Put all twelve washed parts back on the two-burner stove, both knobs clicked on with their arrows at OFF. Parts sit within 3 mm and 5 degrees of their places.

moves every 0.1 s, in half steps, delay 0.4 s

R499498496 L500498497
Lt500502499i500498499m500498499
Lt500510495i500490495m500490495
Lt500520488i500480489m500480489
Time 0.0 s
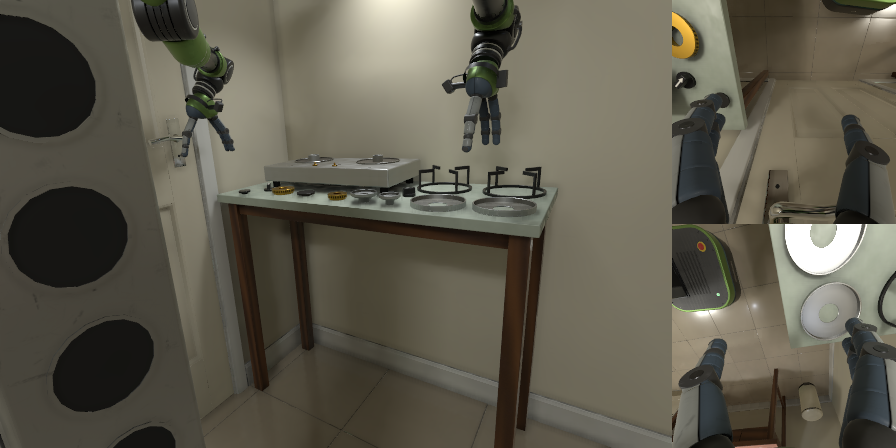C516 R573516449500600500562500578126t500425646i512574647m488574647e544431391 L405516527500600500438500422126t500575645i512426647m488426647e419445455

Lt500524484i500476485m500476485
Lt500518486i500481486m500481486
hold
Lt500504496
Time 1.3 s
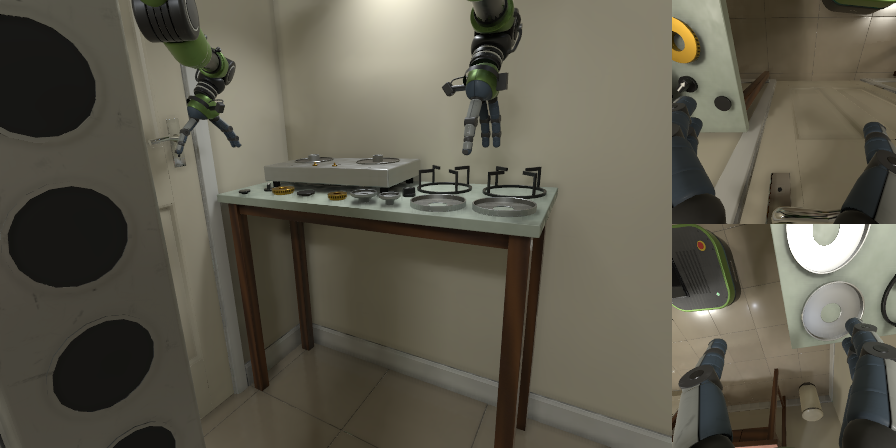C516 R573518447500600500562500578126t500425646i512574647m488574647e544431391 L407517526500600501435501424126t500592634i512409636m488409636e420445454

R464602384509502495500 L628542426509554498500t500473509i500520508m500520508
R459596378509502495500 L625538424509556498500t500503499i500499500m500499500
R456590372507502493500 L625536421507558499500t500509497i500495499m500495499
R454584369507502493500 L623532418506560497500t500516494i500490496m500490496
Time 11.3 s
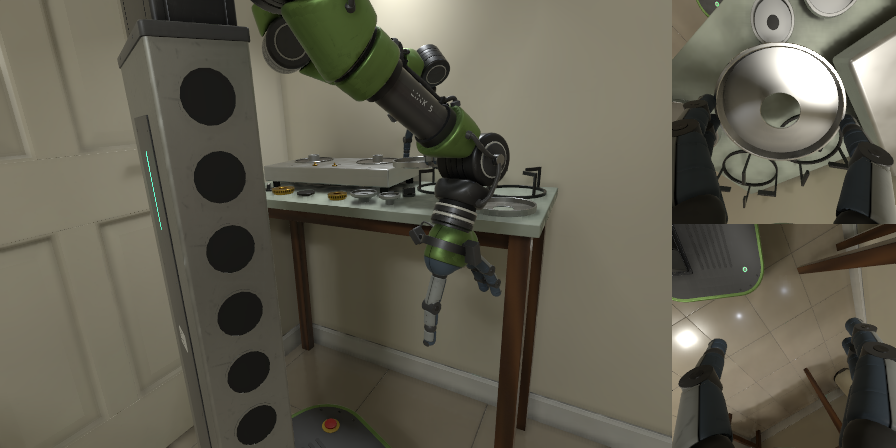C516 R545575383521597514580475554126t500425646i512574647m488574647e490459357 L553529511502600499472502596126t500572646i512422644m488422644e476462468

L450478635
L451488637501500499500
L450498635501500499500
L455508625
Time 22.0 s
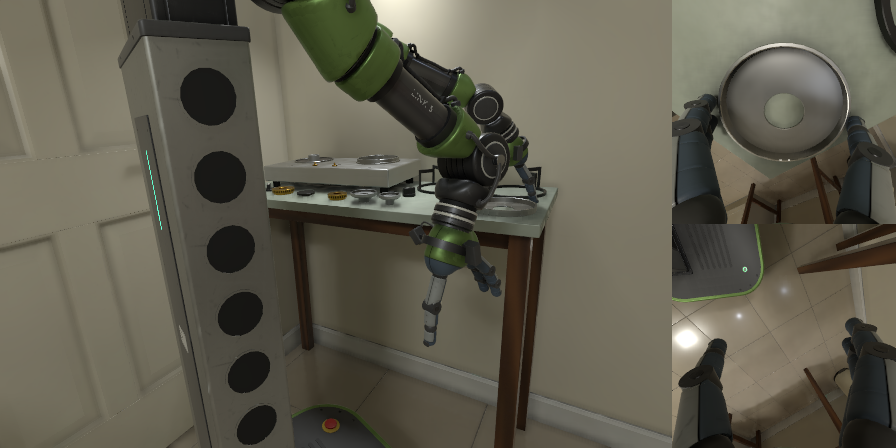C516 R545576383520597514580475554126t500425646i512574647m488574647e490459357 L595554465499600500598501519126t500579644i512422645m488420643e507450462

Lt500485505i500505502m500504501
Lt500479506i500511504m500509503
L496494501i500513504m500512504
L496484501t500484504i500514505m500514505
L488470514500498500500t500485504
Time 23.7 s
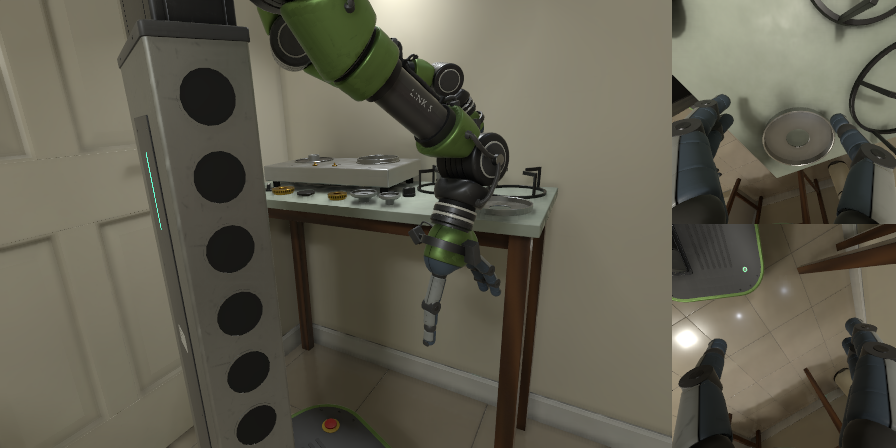C516 R545575383521597514580475554126t500425646i512574647m488574647e490459357 L578539485499600499593501536109t500561646i512434647m488435647e480461466

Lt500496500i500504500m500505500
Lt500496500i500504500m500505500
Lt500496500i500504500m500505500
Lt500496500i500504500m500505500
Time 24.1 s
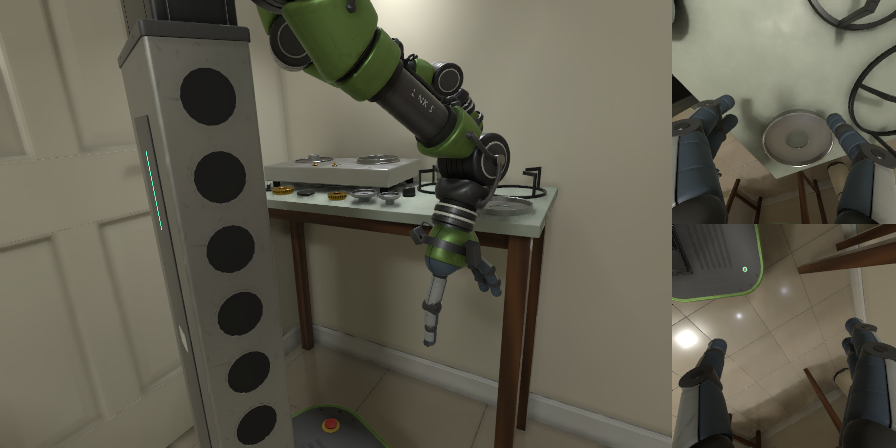C516 R545576383520597514580475554126t500425646i512574647m488574647e490459357 L578539486499600500593501536100t500557646i512439647m488441647e479461466

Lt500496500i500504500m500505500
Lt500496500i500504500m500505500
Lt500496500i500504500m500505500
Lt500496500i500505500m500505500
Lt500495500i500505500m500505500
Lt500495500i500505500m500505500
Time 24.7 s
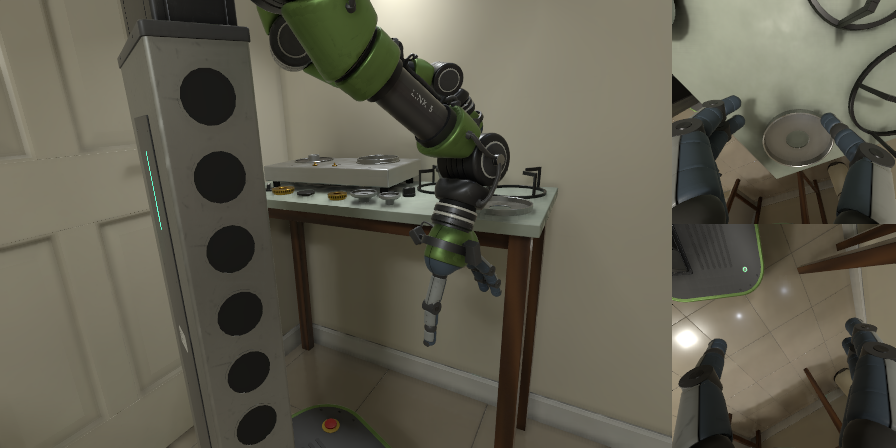C516 R545576383520597514580475554126t500425646i512574647m488574647e490459357 L578539486499600500593501536084t500549646i512447647m488450647e479461466

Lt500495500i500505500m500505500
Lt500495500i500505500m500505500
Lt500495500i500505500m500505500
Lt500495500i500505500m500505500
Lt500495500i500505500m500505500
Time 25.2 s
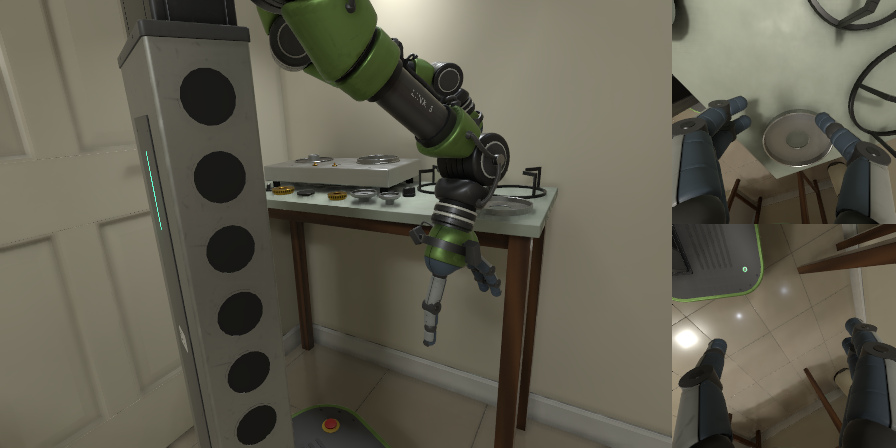C516 R545576383521597514580475554126t500425646i512574647m488574647e490459357 L578539486499600500593501536072t500543646i512453647m488456647e479461466

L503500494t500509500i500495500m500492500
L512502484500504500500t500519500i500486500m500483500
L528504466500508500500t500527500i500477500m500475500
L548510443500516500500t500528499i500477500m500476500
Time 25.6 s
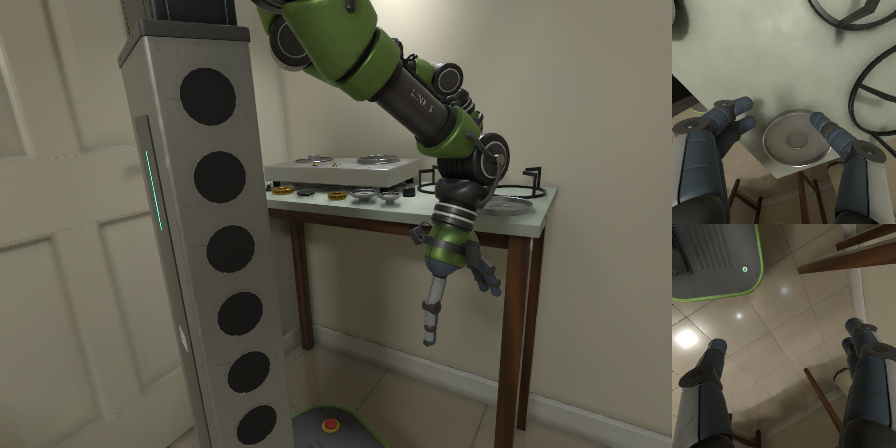C516 R545576383520597514580475554126t500425646i512574647m488574647e490459357 L578539486499600500593501536060t500538646i512459647m488462647e479461466

L564514428500520500500t500527496i500474496m500473496
L569516421500524500500t500522493i500478493m500477493
L563514426500522500500i500485494
L551510440
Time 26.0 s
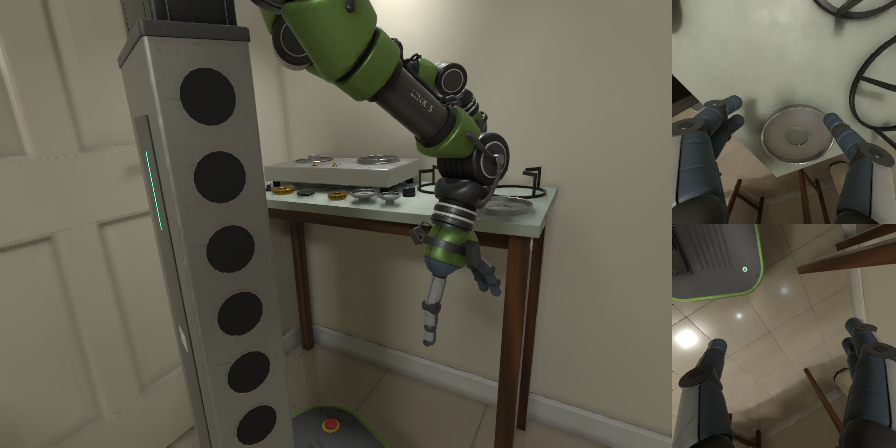C516 R545575383521597514580475554126t500425646i512574647m488574647e490459357 L581539483499600500594501534099t500559646i512442647m488443647e481461466

L534504458499510499500
L518502475
L506500489
hold
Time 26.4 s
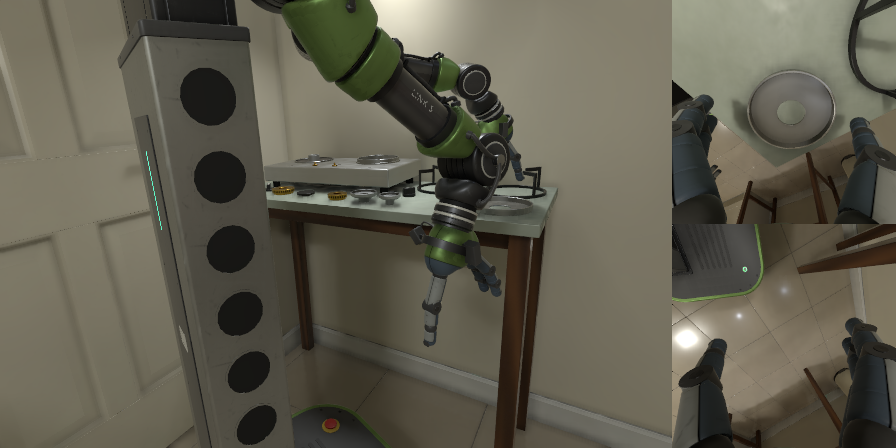C516 R545576383520597514580475554126t500425646i512574647m488574647e490459357 L591542472498600500597502522126t500584640i512418642m488418641e492457464

hold
hold
hold
hold
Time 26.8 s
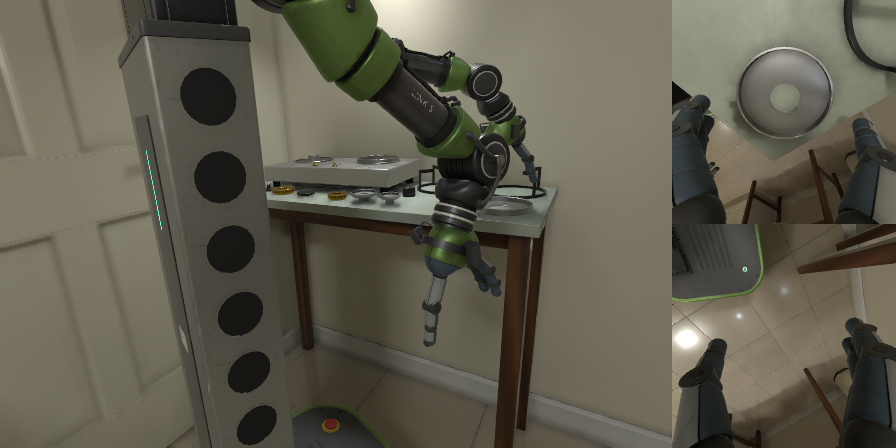C516 R545576383521597514580475554126t500425646i512574647m488574647e490459357 L594542467499600500598501519126t500585639i512417641m488416641e497455463

hold
L497514500
L497532500
L499550501
L500558500
L500550500
L497538500
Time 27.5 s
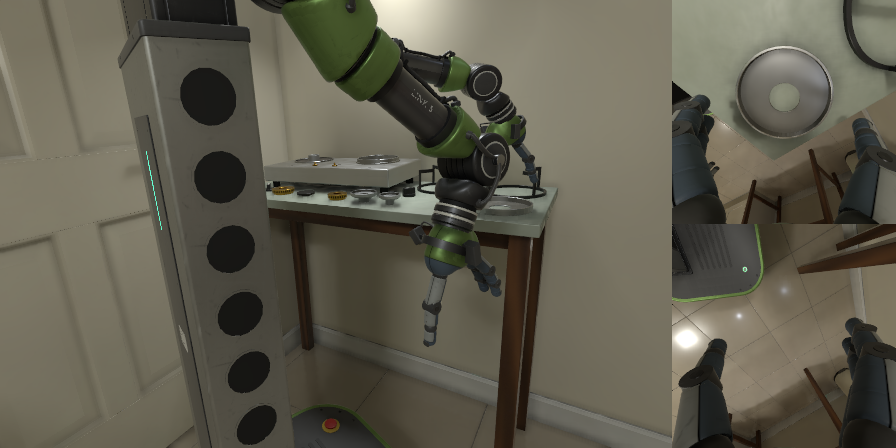C516 R545576383521597514580475554126t500425646i512574647m488574647e490459357 L594543467499600500598501519126t500585639i512417641m488416641e497455463

L496522498500500500500
hold
L497502500
hold
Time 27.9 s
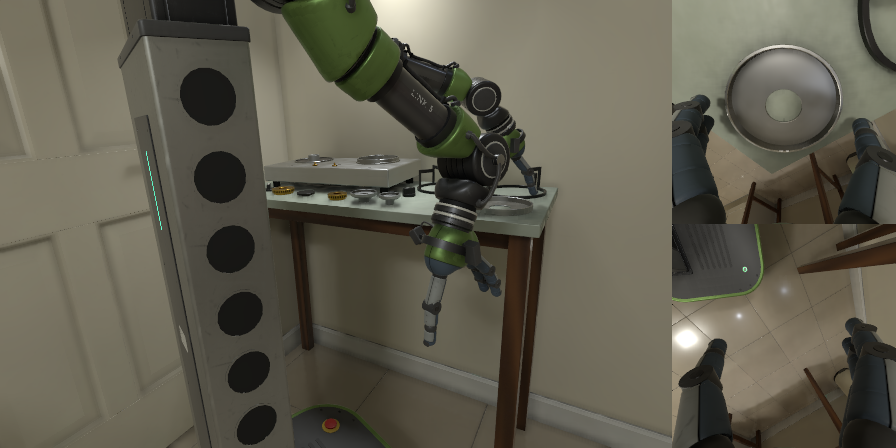C516 R545576383520597514580475554126t500425646i512574647m488574647e490459357 L595551467499600500598501519126t500585639i512417641m488416641e503452463

hold
hold
Lt500495503i500504503m500504503
hold
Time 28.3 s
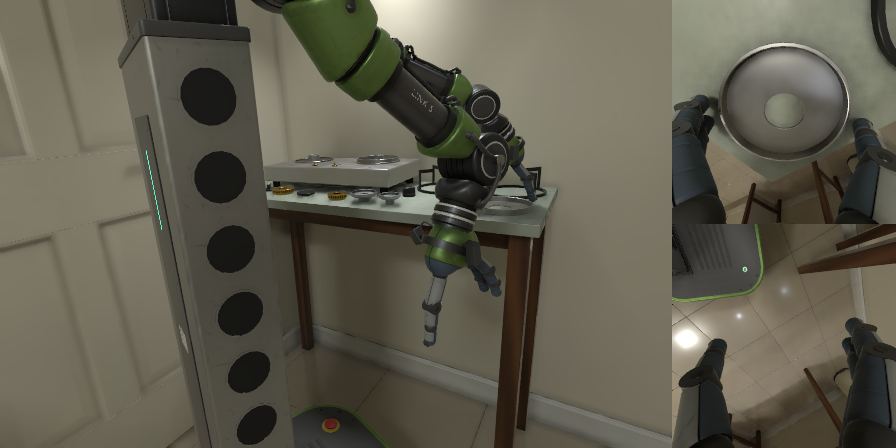C516 R545576383521597514580475554126t500425646i512574647m488574647e490459357 L594554467498600500598502519126t500585639i512417641m488416641e505451463

Li500505503m500504503
Lt500496502i500506503m500505503
Lt500497502i500506503m500506503
Lt500497502i500505503m500506503
Lt500497502i500505502m500506502
Lt500499500i500501500m500501500
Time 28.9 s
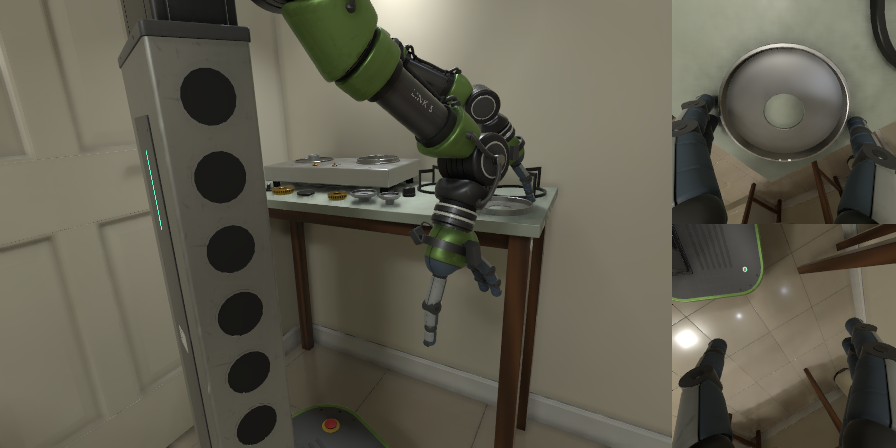C516 R545576383520597514580475554126t500425646i512574647m488574647e490459357 L595554467498600500598502519126t500580642i512421644m488420643e505451463

Lt500494502i500505501m500504501
Lt500488504i500508503m500508503
Lt500484505i500512504m500511504
Lt500486505
L497494500t500482506i500517504m500516504
L496484501
L490466509500496500500
L479446525500492500500i500515504m500514504
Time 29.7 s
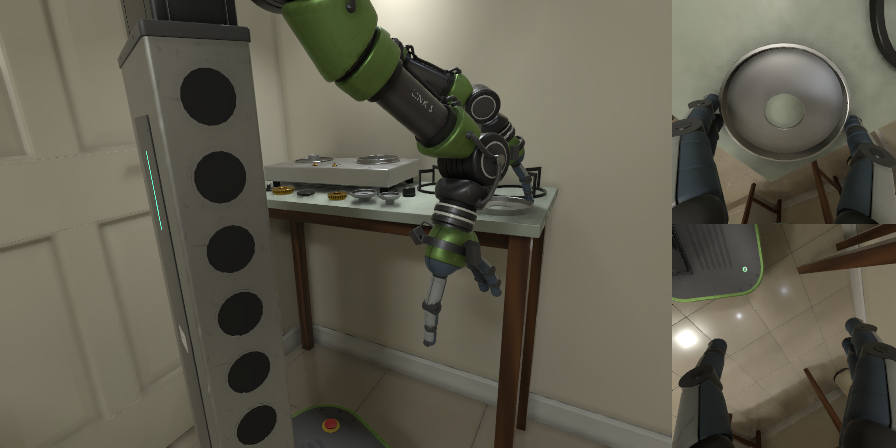C516 R545576383520597514580475554126t500425646i512574647m488574647e490459357 L595554467499600500598501519126t500576644i512425646m488425646e505451463

L460432545500488500500
L437426568501482499500
L420428587501478499500
L409436602501474499500
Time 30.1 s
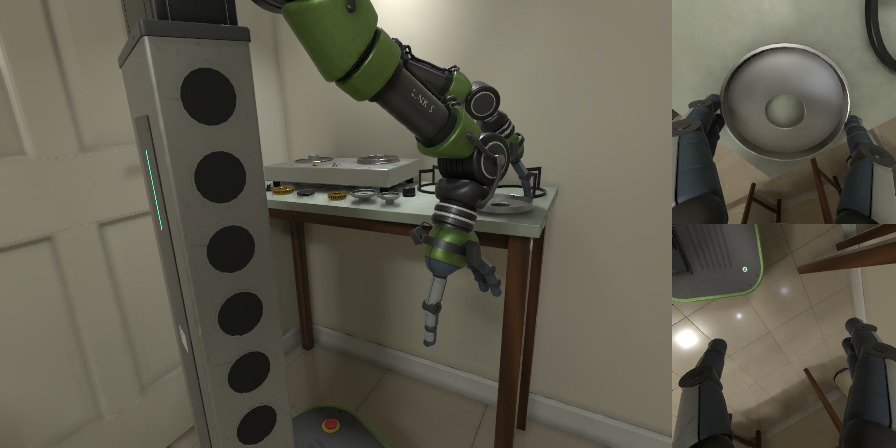C516 R545576383520597514580475554126t500425646i512574647m488574647e490459357 L594551468499600500598502520126t500577644i512427646m488427646e503452463

L406444608500470500500
L403450610500466500500
L402456612500464500500
L402460612501462499500
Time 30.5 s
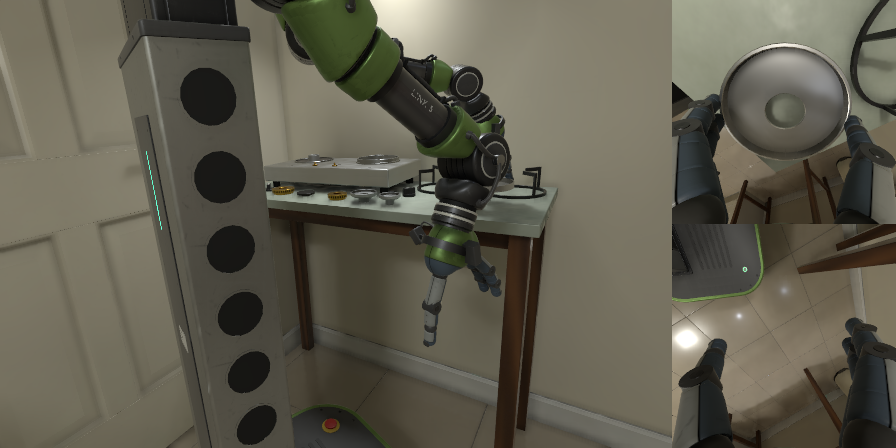C516 R545576383520597514580475554126t500425646i512574647m488574647e490459357 L585540478499600500596501529126t500577644i512427646m488427646e489459465

L400464613501460499500
L400468613501458499500
L399470612500458500500
L400472613500456500500
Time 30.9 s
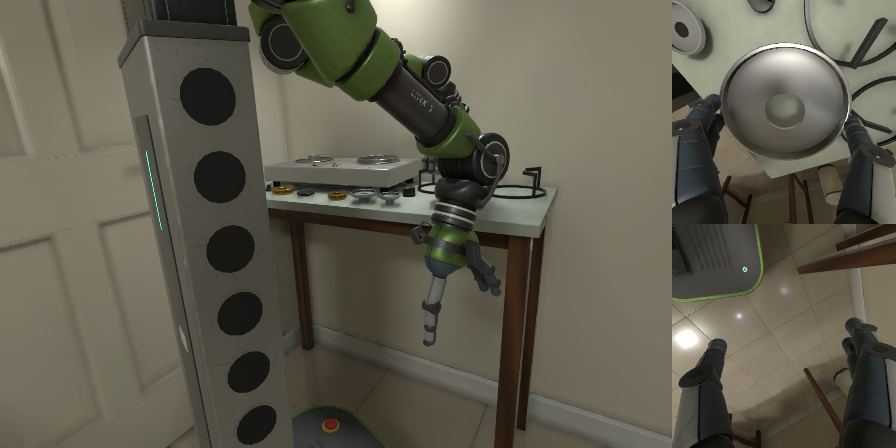C516 R545576383520597514580475554126t500425646i512574647m488574647e490459357 L571533496500600499589501546126t500577644i512427646m488427646e474462466

L400474613500456500500
L400476613501454499500
L400478613501454499500
L400480613501454499500
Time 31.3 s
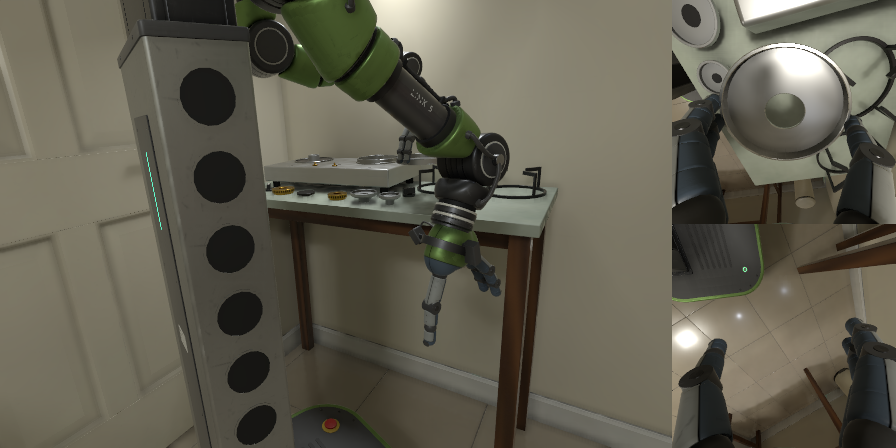C516 R545575383521597514580475554126t500425646i512574647m488574647e490459357 L555528513501600499577500564126t500577644i512427646m488427646e465464466

L399482614500454500500
L399484614500454500500
L399484614500454500500
L400486616500454500500
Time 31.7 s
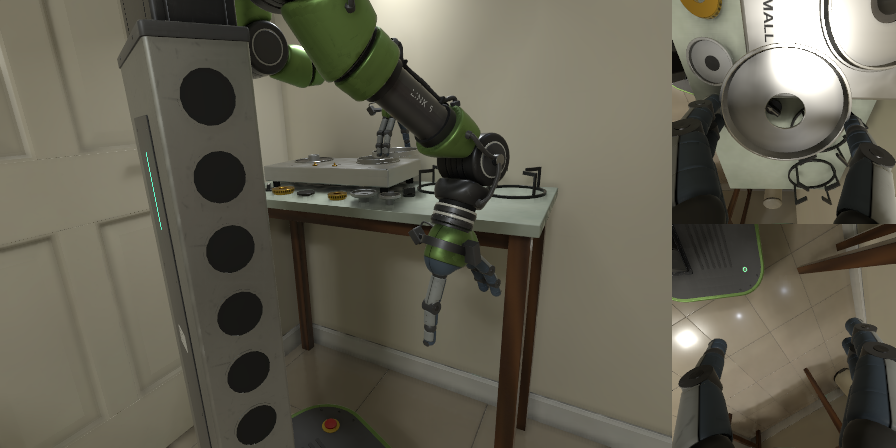C516 R545575383521597514580475554126t500425646i512574647m488574647e490459357 L540524531502600499559500581126t500577644i512427646m488427646e460464465

L400488616501456501500
L399490614500456500500
L399492614500458500500
L399494614500460500500
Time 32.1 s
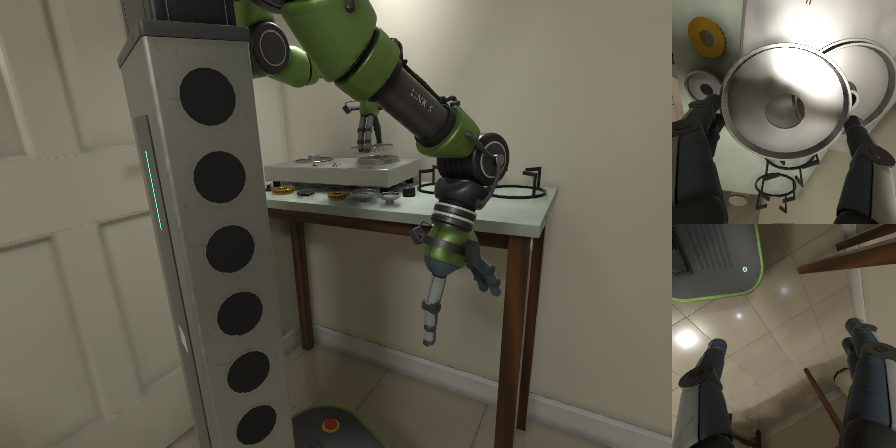C516 R545575383521597514580475554126t500425646i512574647m488574647e490459357 L525522549503600499537500593126t500577644i512427646m488427646e461464466

L400496616500462500500
L399498614500464500500
L399502614500466500500
L399506614500468500500
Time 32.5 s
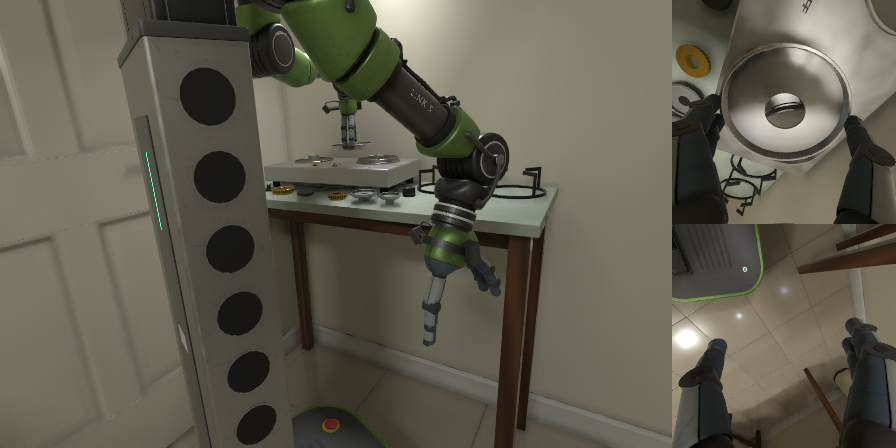C516 R545575383521597514580475554126t500425646i512574647m488574647e490459357 L509521567504600499515501599126t500577644i512427646m488427646e463463473

L400510610501472501500
L409514602501478501500
L423516584501482501500
L442514564500488500500
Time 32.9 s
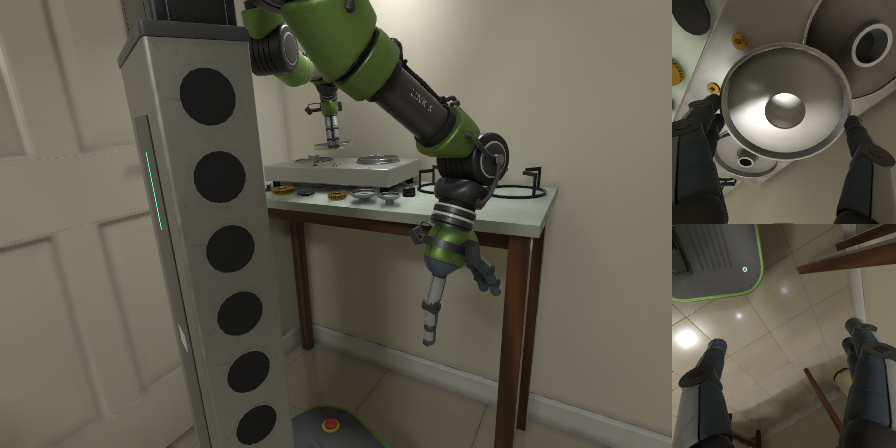C516 R545575383521597514580475554126t500425646i512574647m488574647e490459357 L494521585504600499495501600126t500577644i512427646m488427646e465461484

L461510541
hold
L491500505503498500500
hold
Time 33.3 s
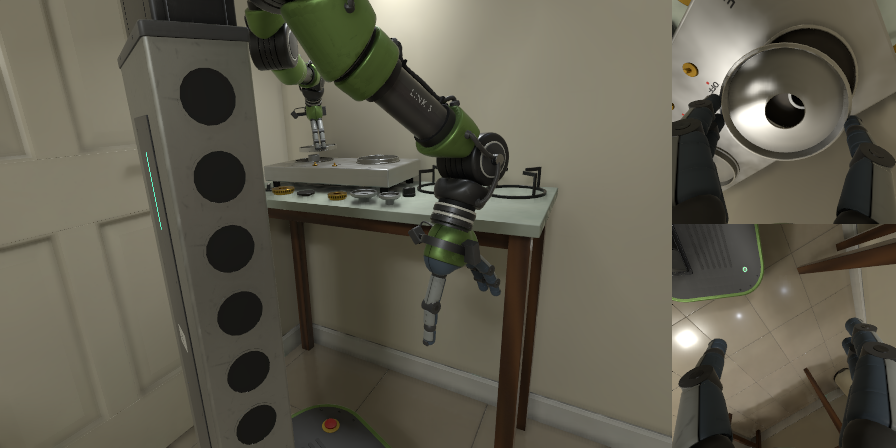C516 R545575383521597514580475554126t500425646i512574647m488574647e490459357 L480524601504600499483502599126t500577644i512427646m488427646e465456499

hold
hold
L499498499
hold
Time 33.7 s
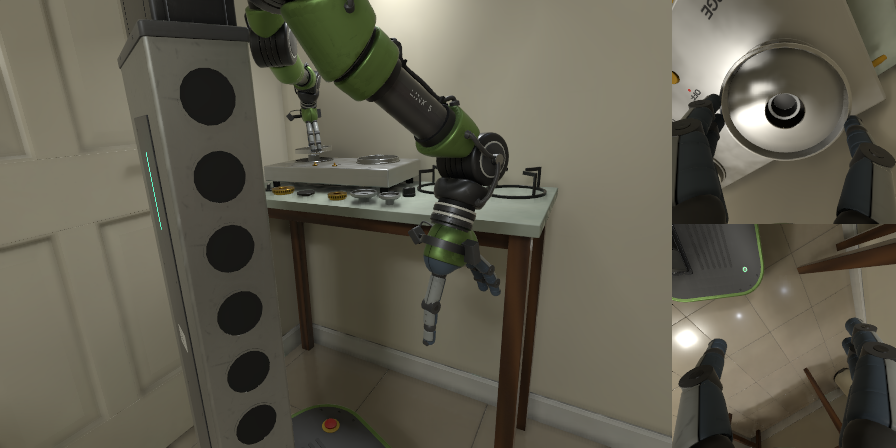C516 R545575383521597514580475554126t500425646i512574647m488574647e490459357 L477525605504600499481502598126t500577644i512427646m488427646e464454504

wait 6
L500496494
hold
hold
L500496494
hold
hold
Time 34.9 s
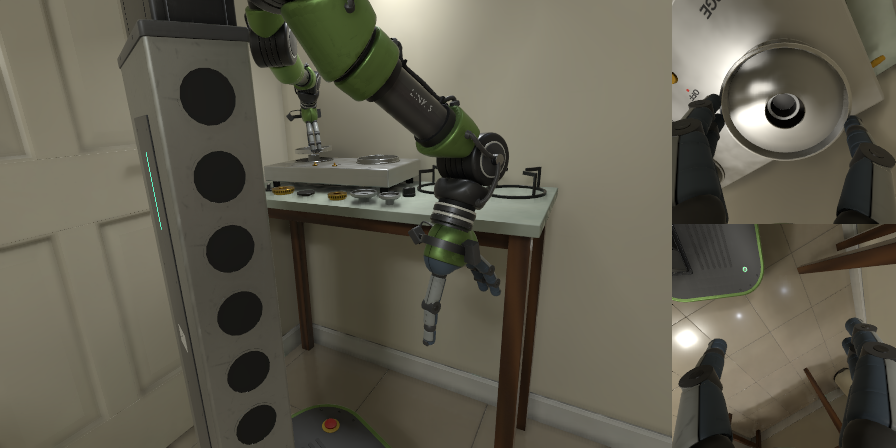C516 R545575383521597514580475554126t500425646i512574647m488574647e490459357 L477525605504600500481501598126t500577644i512427646m488427646e464454504

hold
L500504497
L500510497
L500516497499500499500
L499520496
L499522499
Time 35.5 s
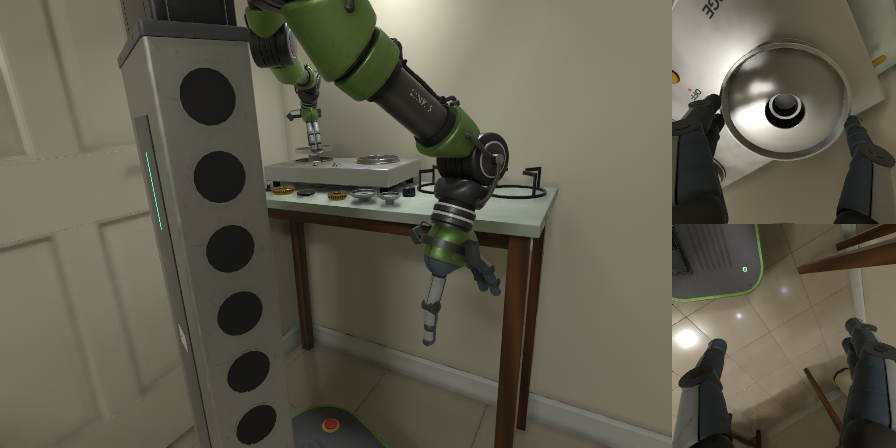C516 R545575383521597514580475554126t500425646i512574647m488574647e490459357 L477525605504600500481501598126t500577644i512427646m488427646e464454503

L500524497500500500500
L501520499
L500518497
L497512497
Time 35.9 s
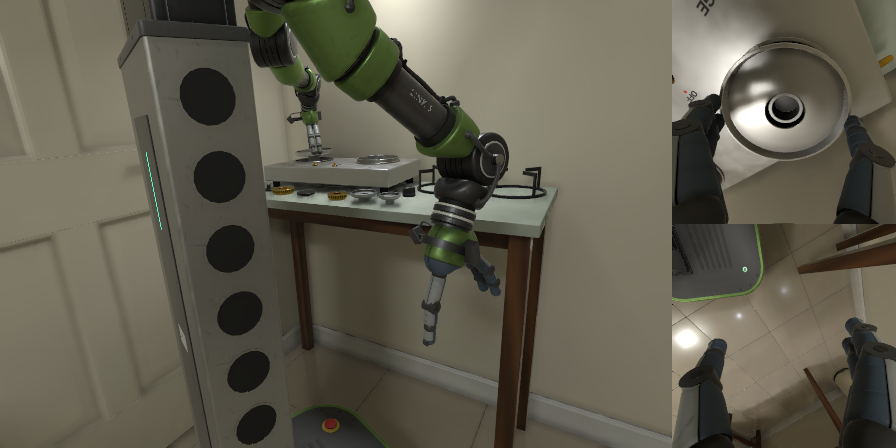C516 R545575383521597514580475554126t500425646i512574647m488574647e490459357 L477528604505600499481502598126t500577644i512427646m488427646e464454504

L496508496
L496504496500500503500
L497504497
L500504497500500506500
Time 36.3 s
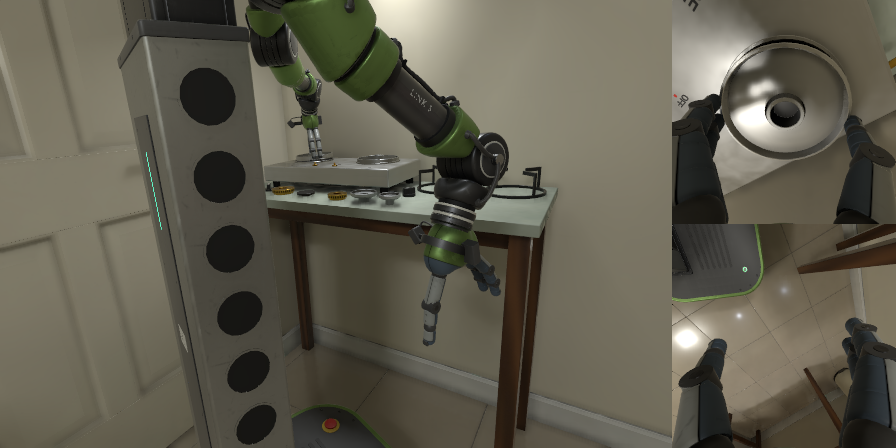C516 R545575383521597514580475554126t500425646i512574647m488574647e490459357 L477532605504600499481502598126t500577644i512427646m488427646e464453505

L503504497498500507500
L503502497500500506500i500516505m500513504
hold
hold
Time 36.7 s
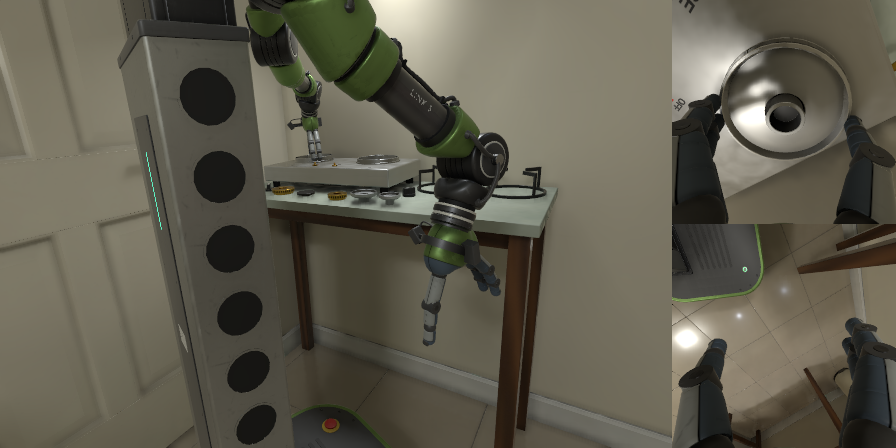C516 R545575383521597514580475554126t500425646i512574647m488574647e490459357 L477533604503600499481502598126t500577644i512427646m488427646e464453505

hold
hold
hold
Lt500491503i500508502m500506502
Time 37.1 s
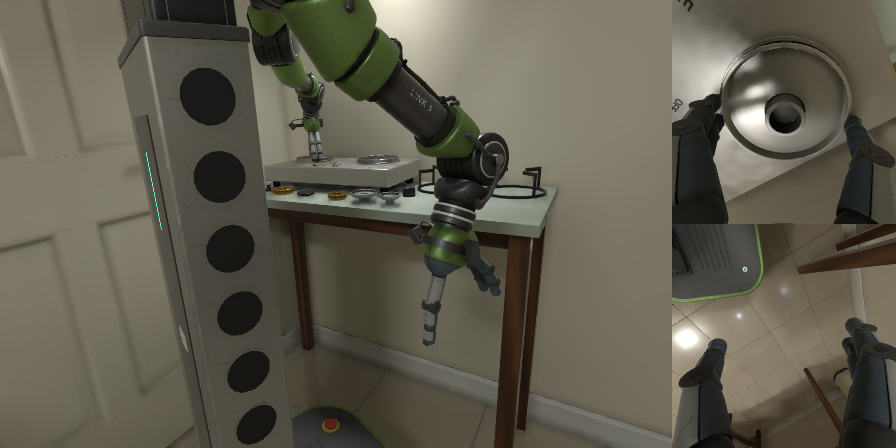C516 R545575383521597514580475554126t500425646i512574647m488574647e490459357 L477534605501600499481501598126t500577644i512427646m488427646e465453506

L500496497t500499500i500500501m500500501
L500490497t500501500i500498500m500498500
L500484497t500502499i500498499m500498499
L500476497t500503499i500497499m500497499
L499472499t500507496i500493496m500493496
L499470499i500492495m500492495
L497474497
L499480496t500501499i500497498m500497498
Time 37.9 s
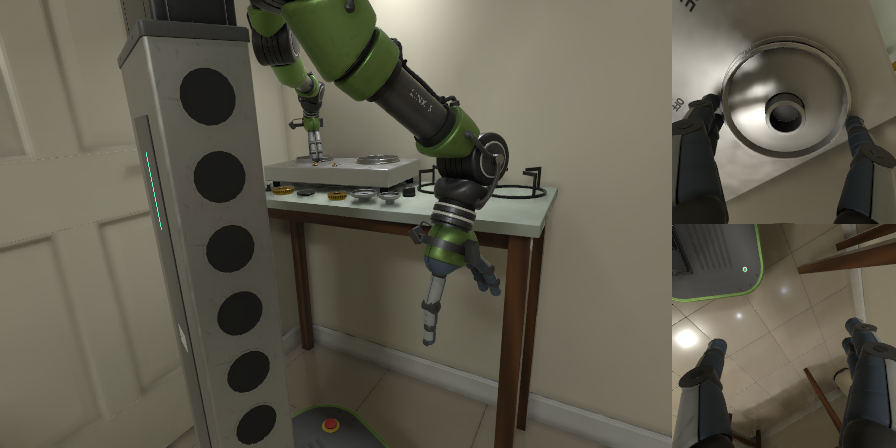C516 R545575383521597514580475554126t500425646i512574647m488574647e490459357 L477533604501600499481502598126t500579643i512425646m488425646e465453506

hold
hold
hold
hold
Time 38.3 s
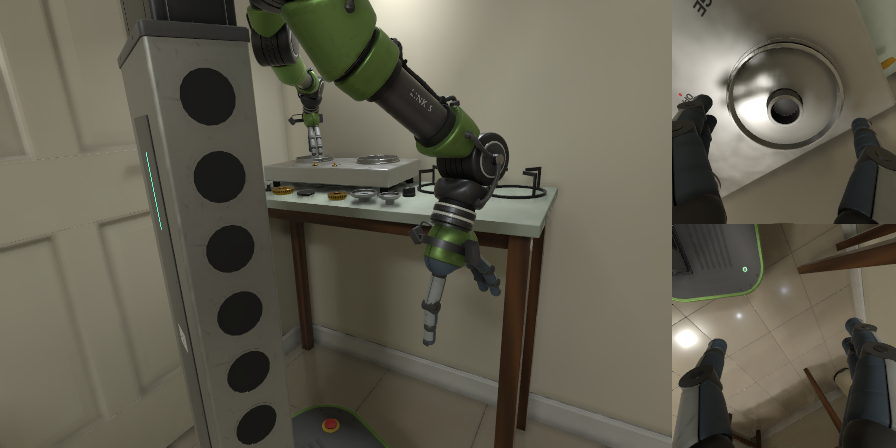C516 R545575383521597514580475554126t500425646i512574647m488574647e490459357 L477529605501600499481501598126t500585640i512417641m488417641e465453505

L506494483t500493505i500509505m500508505
L514488462t500489506i500512506m500512506
L526484430500502500500t500489505i500512505m500512505
L537482404500504500500t500488502i500510502m500511502
L546484382500506500500t500488501i500512501m500512501
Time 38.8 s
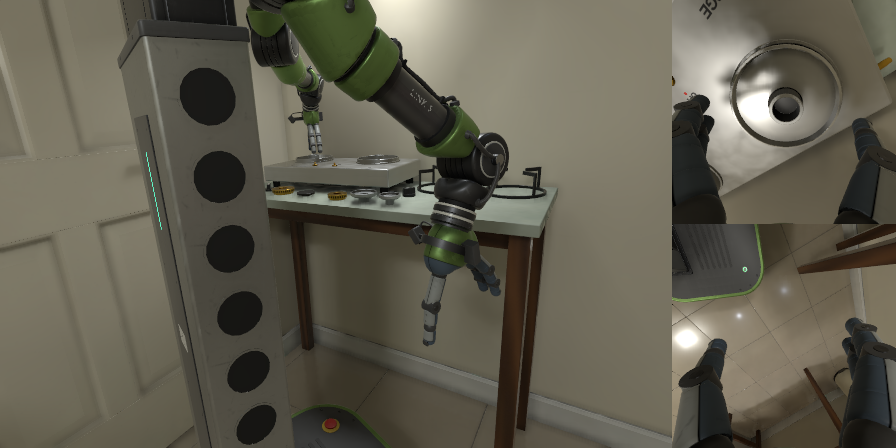C516 R545575383521597514580475554126t500425646i512574647m488574647e490459357 L477528604501600499481502598126t500585639i512416641m488416641e465454505

L551486369500506500500t500488500i500512500m500512500
L553490362500506500500t500488500i500512500m500512500
L553494359500506500500t500498500i500501500m500501500
L554500361500508500500t500493501i500505501m500505501
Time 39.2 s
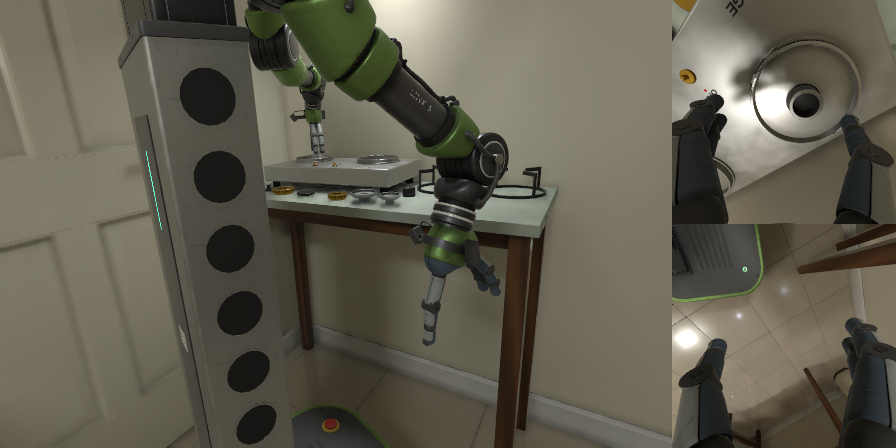C516 R545575383521597514580475554126t500425646i512574647m488574647e490459357 L480526597501600499481501598126t500572645i512429647m488430647e465457496

L554502361500508500500t500499500i500501500m500501500
L554506361500508500500t500493500i500506500m500506500
L554508361500508500500t500489500i500509500m500509500
L553512362499510499500t500499500i500500499m500500499
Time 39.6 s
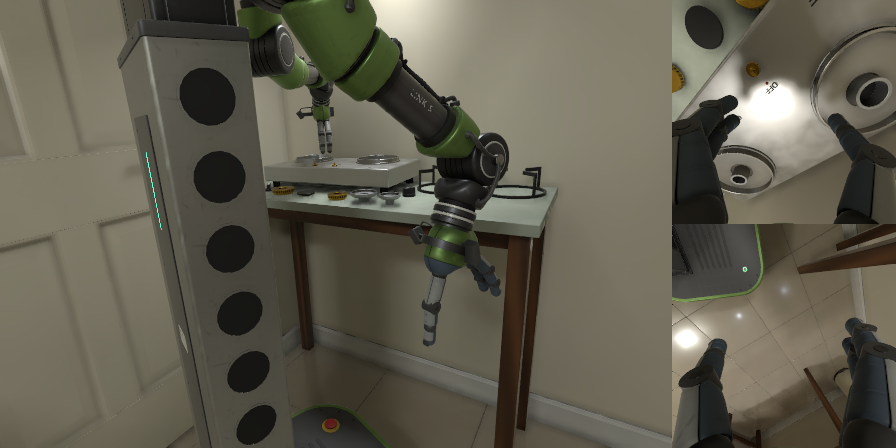C516 R545575383521597514580475554126t500425646i512574647m488574647e490459357 L489525576500600499485501599099t500559646i512442647m488442647e463463478

L553514362499510499500i500499500m500499500
L553518362499508499500
L553522362500508500500i500499500m500499500
L553526365500508500500
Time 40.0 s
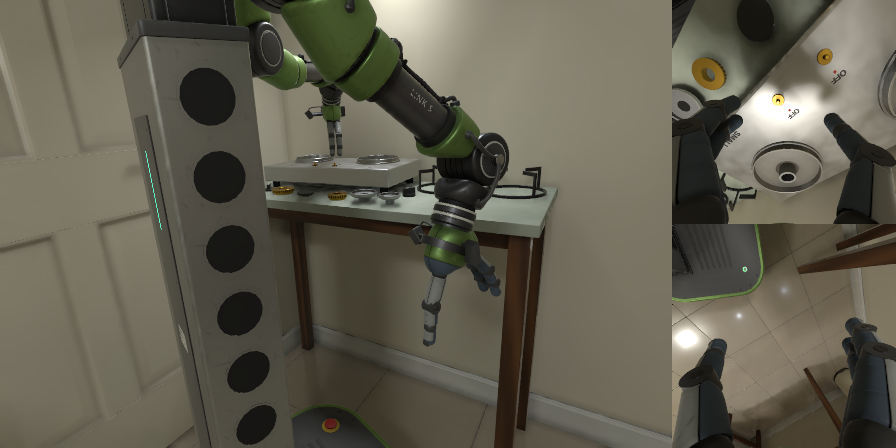C516 R545575383521597514580475554126t500425646i512574647m488574647e490459357 L497525555500600500489500599088t500552646i512447647m488447647e457464462

L551532369
L546538379499506499500
L540542396
L529542422
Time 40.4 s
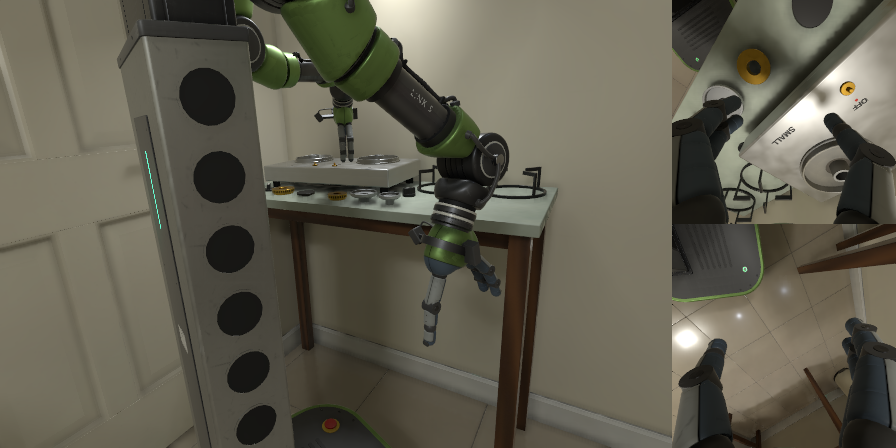C516 R545575383521597514580475554126t500425646i512574647m488574647e490459357 L506528534500600500494500600091t500555646i512446647m488446647e449463453

L519538450499502499500
L511526474
L505514487
hold
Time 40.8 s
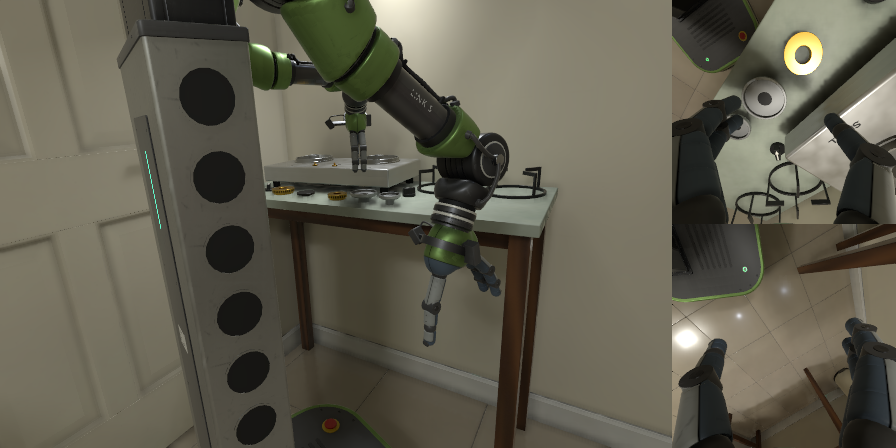C516 R545575383521597514580475554126t500425646i512574647m488574647e490459357 L514533514500600500497500600091t500555646i512446647m488446647e442462453

hold
hold
hold
hold
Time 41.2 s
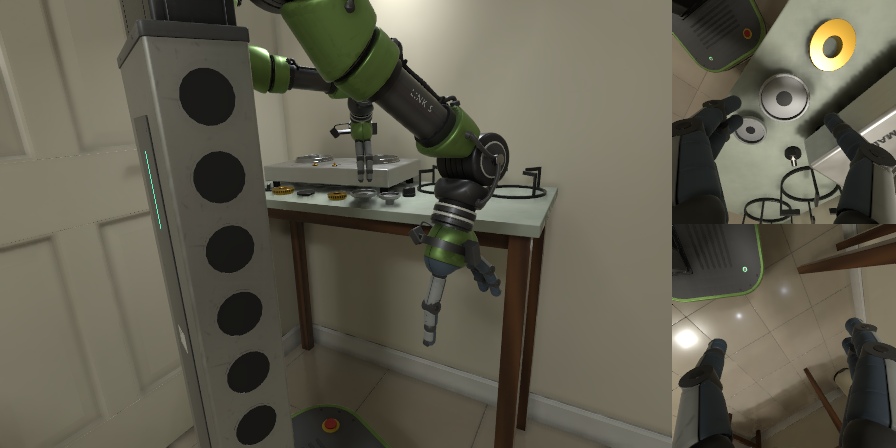C516 R545575383521597514580475554126t500425646i512574647m488574647e490459357 L516538508500600500498500600091t500555646i512446647m488446647e441462455

L499500501
L500502503
hold
hold
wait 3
